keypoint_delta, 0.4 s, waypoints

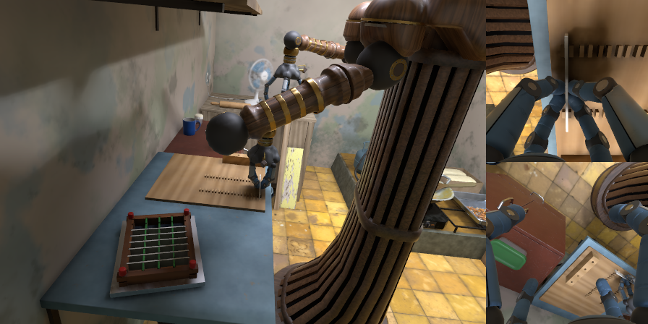R 241 368 1549, 0 100 0, -22 0 -97, 157, tips 0 -89 179, 89 0 179, 0 88 179, -88 0 179. L 124 625 1118, 0 100 0, -75 0 -66, 9, tips 0 14 179, 14 -1 179, 1 -14 179, -14 1 179. Base. Camera 665, 4 43 90, 100 -8 0

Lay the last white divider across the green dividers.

R500500500501500505499500496t500500500i500500500m500500500r500500500 L500490499506499506493499495t500492495i489501493m499511493r511499493 B500500500
